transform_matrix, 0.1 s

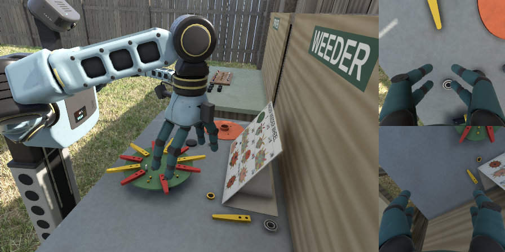R 525 -357 359, 0 0 -100, 64 77 0, 112, tips 19 -66 131, 19 66 131, -19 66 131, -19 -66 131. L 431 366 92, 0 -1 -100, 88 -48 0, 33, tips 19 25 131, 19 -24 131, -19 -25 131, -19 25 131. Base. Camera 547 -733 619, -5 89 -46, 100 7 3
right matrix: -0.767 0.642 -0.004 0.525 0.642 0.767 -0.001 -0.357 0.002 -0.004 -1.000 0.359; gripper: 0.112; thumb: 0.019 -0.066 0.131; index: 0.019 0.066 0.131; middle: -0.019 0.066 0.131; ring: -0.019 -0.066 0.131
left matrix: 0.475 0.880 -0.005 0.431 0.880 -0.475 -0.008 0.366 -0.009 0.000 -1.000 0.092; gripper: 0.033; thumb: 0.019 0.025 0.131; index: 0.019 -0.024 0.131; middle: -0.019 -0.025 0.131; ring: -0.019 0.025 0.131
base: 0.000 0.000 0.000

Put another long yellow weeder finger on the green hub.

right matrix: -0.767 0.642 -0.004 0.524 0.642 0.767 -0.001 -0.357 0.003 -0.003 -1.000 0.359
left matrix: 0.386 0.922 -0.001 0.451 0.922 -0.386 0.000 0.426 0.000 -0.001 -1.000 0.077; index: 0.019 -0.025 0.131
